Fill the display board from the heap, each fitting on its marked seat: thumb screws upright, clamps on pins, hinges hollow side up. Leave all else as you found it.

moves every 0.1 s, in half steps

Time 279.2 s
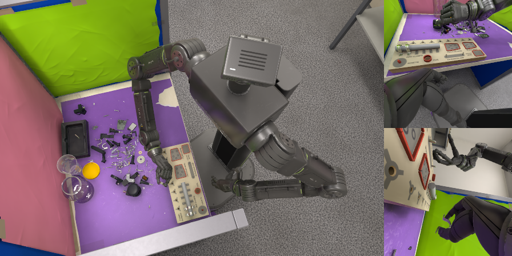C570 R477828308487543411591468472011t513523604i513556605m505537557r492534551l482534545e450776414 L541839321508572568588462530081t513510603i518411604m503410605r489410602l476412586e625765297

R615504451513414546500e408432326
R602506456513424544500
R585510462512434538500
R560522473509452529500
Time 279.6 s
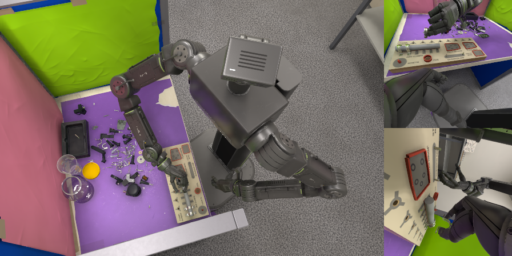C570 R495829300515548413599490512011t513523604i513556605m505537557r492534551l482534545e438767389 L541839321508572569588462530081t513510603i518411604m503410605r489410602l476412586e625765297

R536530482506468519500
R517526492
hold
Rt500504500
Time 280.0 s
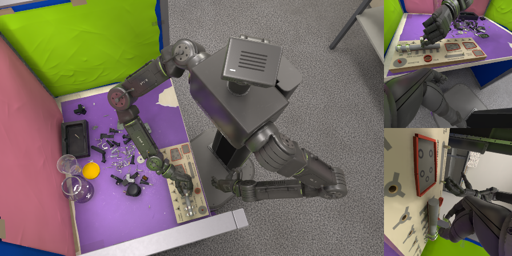C570 R500833298523551417597498525011t513523604i513556605m505537557r492534551l482534545e438765379 L541839321508572569588462530081t513510603i518411604m503410605r489410602l476412586e625765297

hold
hold
hold
R500500500500500502500
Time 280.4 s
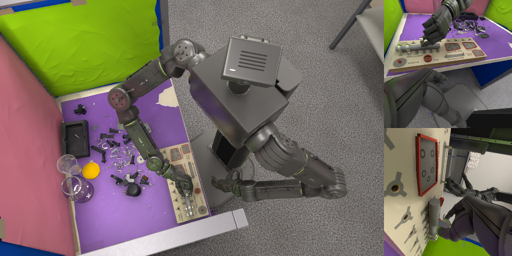C570 R500834298523551417597498525012t513522605i513556605m505537556r492534551l482534545e438765378 L541839321508572569588462530081t513510603i518411604m503410605r489410602l476412586e625765297

R500504500500498504500
R498506498497498506500
R498510500
R498512500
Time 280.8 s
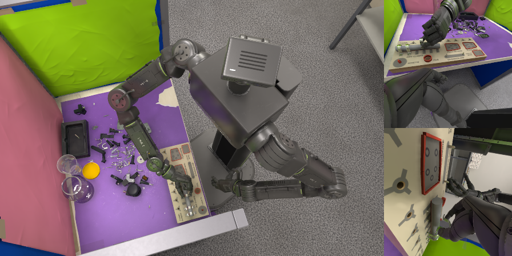C570 R500835298522551417597500526012t513522605i513556605m505537556r492534551l482534545e439765377 L541839321508572569588462530081t513510603i518411604m503410605r489410602l476412586e625765297

R498512502
R500512502
R500512502
R502512502
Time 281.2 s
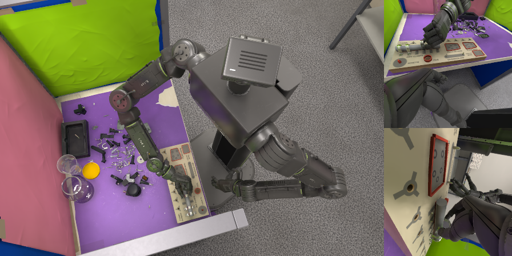C570 R500837298522551417597501526012t513522605i513556605m505537556r492534551l482534545e440766377 L541839321508572569588462530081t513510603i518411604m503410605r489410602l476412586e625765297

R500512502
R500512502
R500512502
R502512502
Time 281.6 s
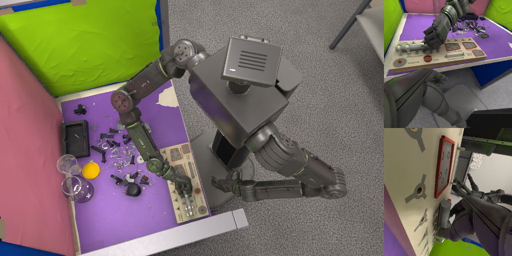C570 R500839298522551417597501526012t513522605i513556605m505537556r492534551l482534545e441768378 L541839321508572569588462530081t513510603i518411604m503410605r489410602l476412586e625765297

hold
hold
hold
R500500500
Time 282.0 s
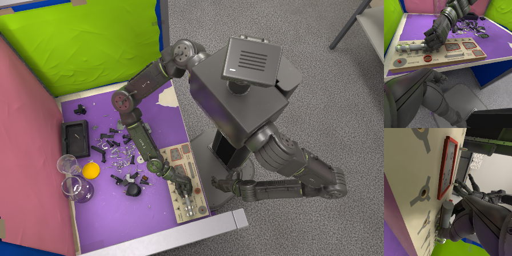C570 R500840298522551417597501526011t513522605i513556605m505537556r492534551l482534545e441768378 L541839321508572569588462530081t513510603i518411604m503410605r489410602l476412586e625765297

hold
hold
R500500502t501504499i500497499
Rt500501500i500499500
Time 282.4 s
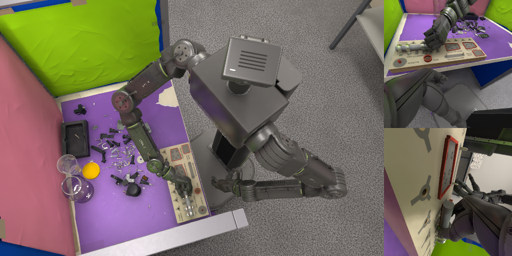C570 R500840298522551417597501526012t513522605i513556605m505537556r492534551l482534545e441768377 L541839321508572569588462530081t513510603i518411604m503410605r489410602l476412586e625765297

Rt500499500i500501500
Rt500498500i500501500
Rt500498500i500502500
Rt500497500i500502500
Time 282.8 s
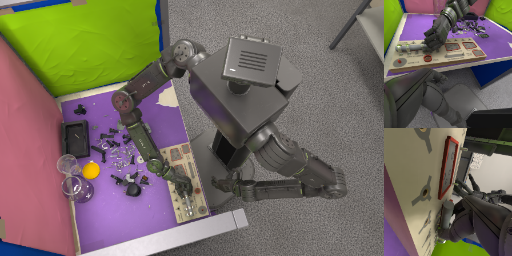C570 R500840298522551417597501526014t513520605i513558605m505537556r492534551l482534545e441768377 L541839321508572569588462530081t513510603i518411604m503410605r489410602l476412586e625765297

Rt500495500i500504500
Rt500496500i500503500
hold
Rm500500503r500500502l500500501
Rm500500504r500499503l500500502
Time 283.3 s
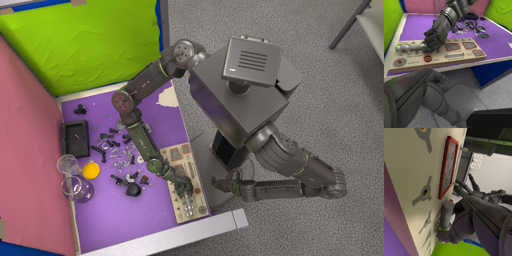C570 R500840298522551417597501526020t513516605i513561605m505537557r492534551l482534546e441768377 L541839321508572569588462530081t513510603i518411604m503410605r489410602l476412586e625765297

Rm500500505r500499504
Rm500500502
Rm500500502l500500501
R502496502t500501500r500500501l501499503
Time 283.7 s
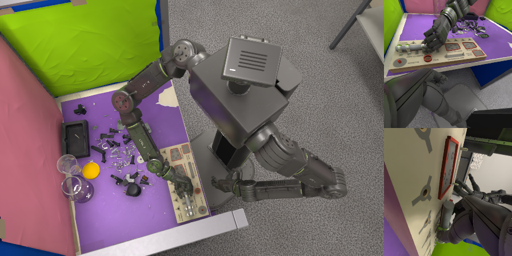C570 R500840298522551417597501526020t513516605i513562605m505537561r492533555l482534548e441769377 L541839321508572569588462530081t513510603i518411604m503410605r489410602l476412586e625765297

R499478508
R494456515502498502500
R482430520509488511500
R461418524518476520500
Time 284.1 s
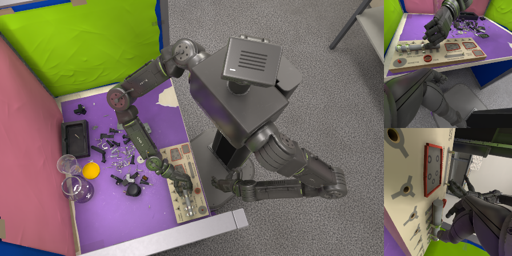C570 R498833300523553419596503529019t513517605i513562605m505537562r492533555l483533550e438764378 L541839321508572569588462530081t513510603i518411604m503410605r489410602l476412586e625765297

R430422534530460532500
R400436547541448541500
R374454560547444548500
R361470570547444548500e493356443
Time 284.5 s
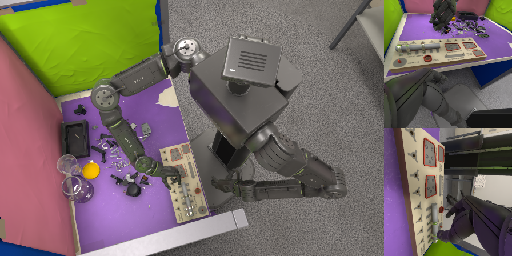C570 R484824307529572437583513553019t513517605i513562605m505537562r492533555l483533550e430737366 L541839321508572569588462530081t513510603i518411604m503410605r489410602l476412586e625765297

R356482576545446548500e497404471
R358492580543448545500e497444494
R359500582539450545500e495470505
R361506584537450545500e492490517
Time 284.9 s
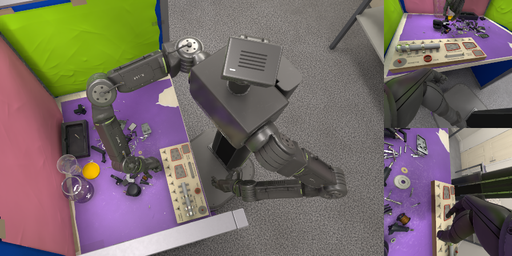C570 R463824320524589462562516577019t513517605i513562605m505537562r492533555l483533550e429725363 L541839321508572569588462530081t513510603i518411604m503410605r489410602l476412586e625765297

R363510585535450544500e491504521
R365514585533450544500e491516525
R367516587531450544500e491518525
R369520587527448545500e494510515
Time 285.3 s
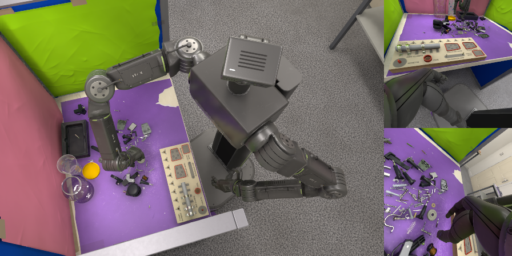C570 R442826333511598482536513592019t513517605i513562605m505537562r492533555l483533550e427726368 L541839321508572569588462530081t513510603i518411604m503410605r489410602l476412586e625765297

R369522589525446547500
R371524589520442549500e497500510
R374526592518440548500e493510525
R378528592514436550500e489520539
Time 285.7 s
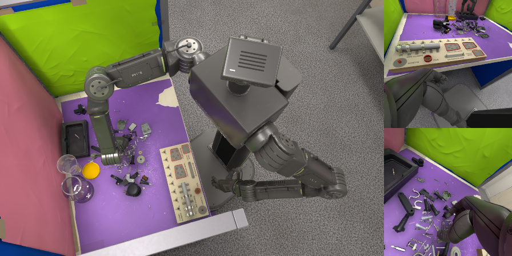C570 R422830347490599492504508600019t513517605i513562605m505537562r492533555l483533550e426726370 L541839321508572569588462530081t513510603i518411604m503410605r489410602l476412586e625765297

R389528588511436548500e489522545
R400526579507438545500e490526553
R420522567503444539500e489526559
R437518553500454532500e491528559
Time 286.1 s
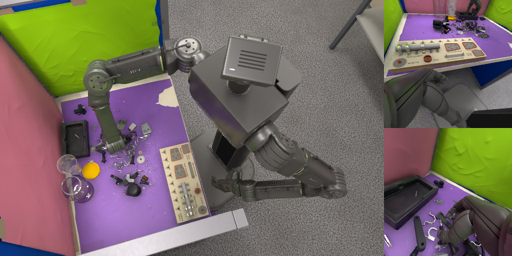C570 R406834359471595490472502596019t513517605i513562605m505537562r492533555l483533550e424730378 L541839321508572569588462530081t513510603i518411604m503410605r489410602l476412586e625764297

R462512536499468522500e495522544
R480506520
hold
hold
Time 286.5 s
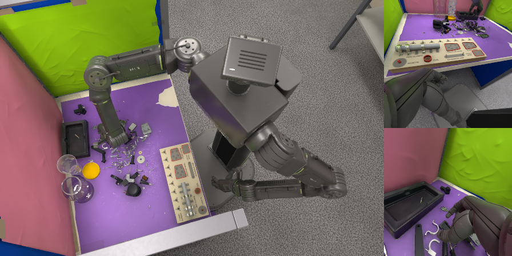C570 R402835362466593486462500592019t513517605i513562605m505537562r492533555l483533550e424732383 L541839321508572569588462530081t513510603i518411604m503410605r489410602l476412586e625765297

hold
hold
R493512495500500502500e504522504
R483528490e507538505
R477542487498500504500e511554505
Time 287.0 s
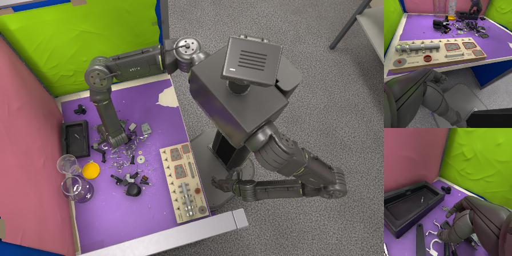C570 R401837361465593486462499592019t513517605i513562605m505537562r492533555l483533550e424735384 L541839321508572569588462530081t513510603i518411604m503410605r489410602l476412586e625764297

R477550489e514560504
R485548494e514554500
R492542497500498502500e513540495
Re509526495
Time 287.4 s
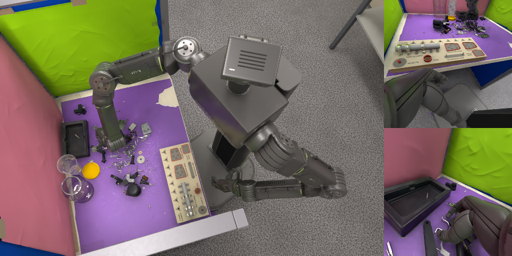C570 R398844359464592485462500592019t513517605i513562605m505537562r492533555l483533550e426743384 L541839321508572569588462530081t513510603i518411604m503410605r489410602l476412586e625765297

R500514500
hold
hold
Rt499499500
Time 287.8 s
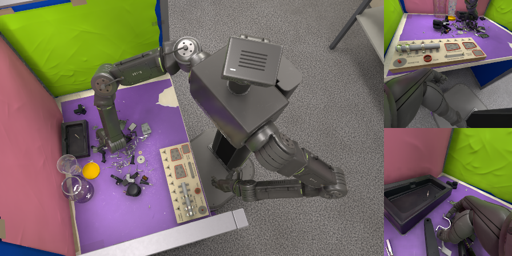C570 R398846359464592485461500592019t513518605i513562605m505537562r492533555l483533550e427744384 L541839321508572569588462530081t513510603i518411604m503410605r489410602l476412586e625765297

hold
Rt499503500i500497500
Rt499505500i500495500
R500500502
Rt499505500i500495500
Rt499506500i500495500
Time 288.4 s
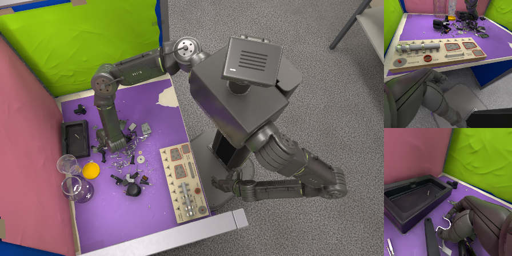C570 R398846359464592485461500592014t513520605i513557605m505537562r492533555l483533550e427744384 L541839321508572569588462530081t513510603i518411604m503410605r489410602l476412586e625765297

Rt499506500i500495500
Rt500503499i500498499
Rt500507498i501495498m500500499r500501499l500500499
R500500504m500500497r500500498l500500498
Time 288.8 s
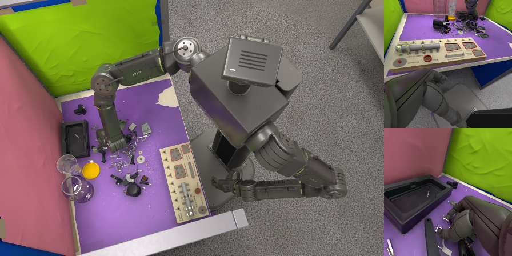C570 R398846359464592485461500592012t514521605i513555605m505537562r492534555l482533550e427744384 L541839321508572569588462530081t513510603i518411604m503410605r489410602l476412586e625765297

R500496502t499508498i500494499r500500497
R500490502m500500497l500500498
R502478502t499506499i500495499m500500498r500500498l500500498
R502468502t501505499m500500498r500501498
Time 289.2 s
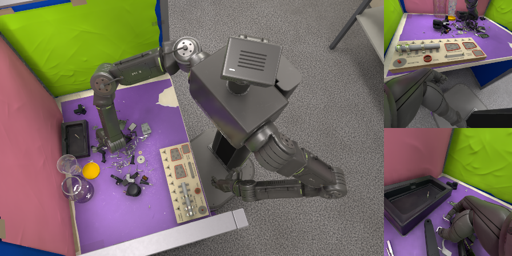C570 R398845359464592485461499592011t512522604i512555605m505537558r492533552l482533548e426743384 L541839321508572569588462530081t513510603i518411604m503410605r489410602l476412586e625765297

R502462502l500501499
R500462500t501506499l500501499
R500470502
hold
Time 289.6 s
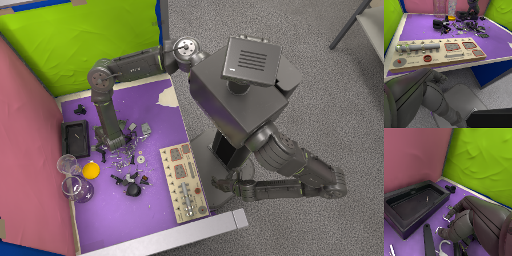C570 R398839359464592485461499592011t513522605i513555605m505537557r492534551l482534546e425739386 L541839321508572569588462530081t513510603i518411604m503410605r489410602l476412586e625765297

R502492502
hold
R502498500
hold
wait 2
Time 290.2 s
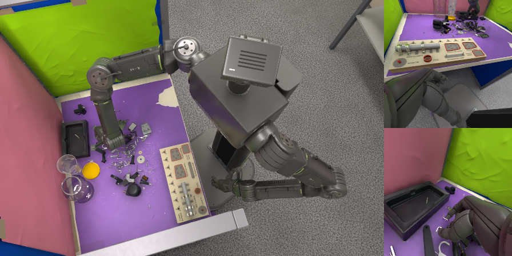C570 R398838359464592485461499592011t513522605i512555605m505537557r492534551l482534546e425739386 L541839321508572569588462530081t513510603i518411604m503410605r489410602l476412586e625765297

R517496490495506491500
R537492480492514483500
R562486467485524472500
R582482455482532462500
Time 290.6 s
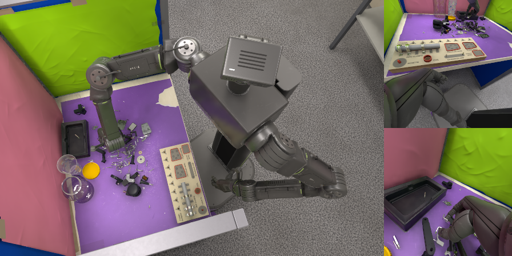C570 R404837356471594483469507595011t513522605i512555605m505537557r492534551l482534546e424738387 L541839321508572569588462530081t513510603i518411604m503410605r489410602l476412586e625765297

R601478445477540453500
R612478439474544447500
R623476434473548442500
R627476432471548440500
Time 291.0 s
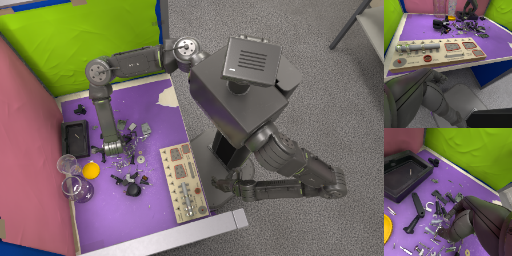C570 R421834347492597475495524597011t513522605i512555605m505537557r492534551l482534546e424737388 L541839321508572569588462530081t513510603i518411604m503410605r489410602l476412586e625765297

R629476431471550438500e502512514
R629476431471550438500i501494499e503514512
R629478431469550438500e506526517
R629482431469550438500e508534517
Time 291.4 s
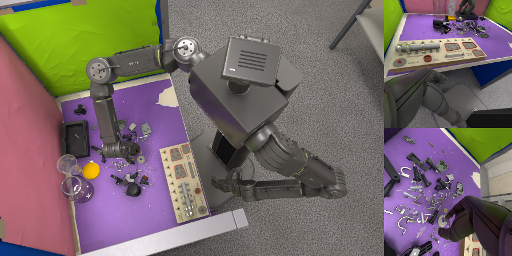C570 R442831335514591460530535589011t513522605i513555606m505537557r492534551l482534546e424739390 L541839321508572569588462530081t513510603i518411604m503410605r489410602l476412586e625765297

R631488433469550438500r500500499e514548522
R633494433469550438500
R633498433469550438500
R633500433469552438500
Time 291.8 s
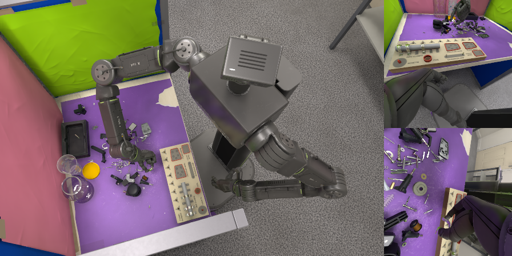C570 R462830324528576441562533571011t513522605i513555606m505537557r492534550l482534546e427747393 L541839321508572569588462530081t513510603i518411604m503410605r489410602l476412586e625764297

R633502431469552438500
R633504433471552438500
R631504435471550440500
R626506438472548444500
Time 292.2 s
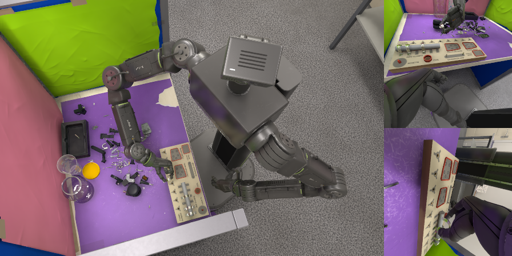C570 R483829313531556423586518548011t513522605i513555606m505537557r492534550l482534546e433760395 L541839321508572569588462530081t513510603i518411604m503410605r489410602l476412586e625765297

R613508445474544449500
R596514453477538457500
R570524466484528468500
R547532479490518481500
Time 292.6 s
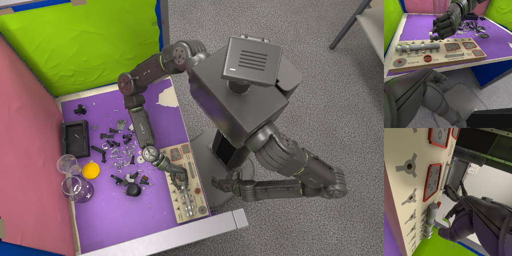C570 R496831305526541412596502529011t513522605i513555606m505537557r492534550l482534546e445774397 L541839321508572569588462530081t513510603i518411604m503410605r489410602l476412586e625765297

R525528491495510489500
hold
hold
hold
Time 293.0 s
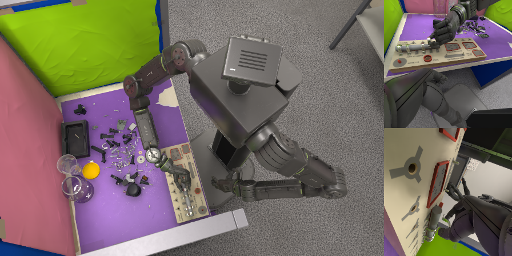C570 R499834304525539411596499527011t513522605i513555606m505537557r492534550l482534546e449779398 L541839321508572569588462530081t513510603i518411604m503410605r489410602l476412586e625765297

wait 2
R500500502
R498504502500496498500
R496506502500496496500
R498510502
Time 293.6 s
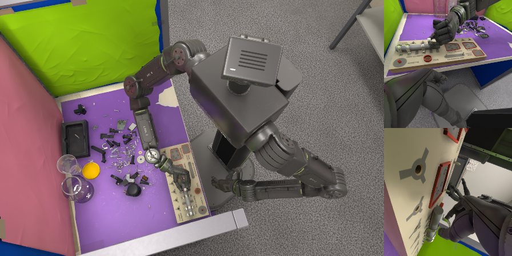C570 R498835304526538411596498528011t513522605i513555606m505537557r492534550l482534546e450779397 L541839321508572569588462530081t513510603i518411604m503410605r489410602l476412586e625765297

R498512502
R500512502
R500512502
R500512502
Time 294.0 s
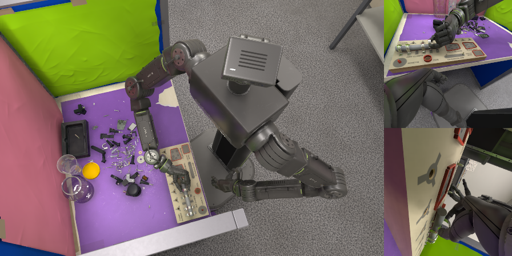C570 R498837304527538412596497528011t513522605i513555606m505537557r492534550l482534546e451780397 L541839321508572569588462530081t513510603i518411604m503410605r489410602l476412586e625765297

R500514502
R502512500
R502512500
R500512500
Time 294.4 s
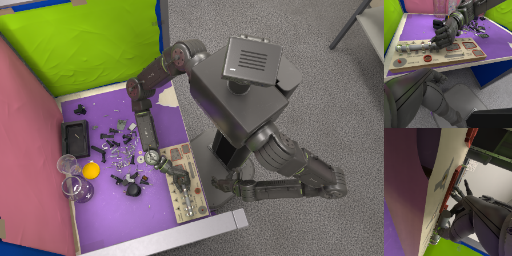C570 R498839304527538412596497528011t513522605i513555606m505537557r492534550l482534546e452781396 L541839321508572569588462530081t513510603i518411604m503410605r489410602l476412586e625765297

R500510502
hold
R500504502
hold
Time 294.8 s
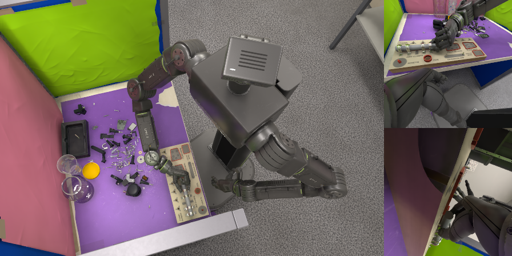C570 R498840304527538412596497528011t513522605i513555606m505537557r492534550l482534546e453781396 L541839321508572569588462530081t513510603i518411604m503410605r489410602l476412586e625765297

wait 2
Rt500503499i500497499
Rt501500500i500499500
Rt500499500i500501500
Rt500498500i500502500
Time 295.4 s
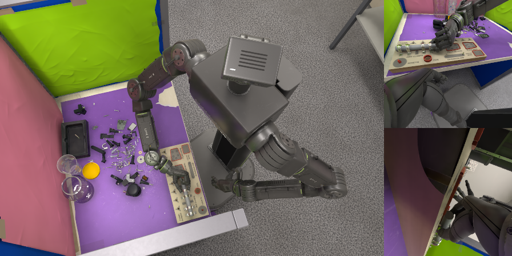C570 R498840304527538412596497528013t513521605i513556606m505537557r492534550l482534546e453782396 L541839321508572569588462530081t513510603i518411604m503410605r489410602l476412586e625765297

Rt500497500i500502500
Rt500497500i500503500
Rt500492500i500508500m500500502r500500502l500500501
Rt500490500i500511500r500500503l500499502
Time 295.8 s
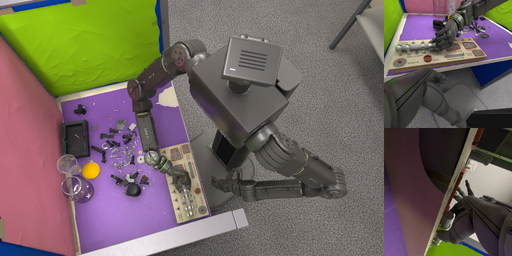C570 R498840304527538412596497528021t513516605i513562606m505537558r492534551l482534546e453782396 L541839321508572569588462530081t513510603i518411604m503410605r489410602l476412586e625765297

Rm500500504
Rt500496500l500499502
Rm500500503r500500502l500499502
Rl500500501
Rl500500501
Rr500500501
hold
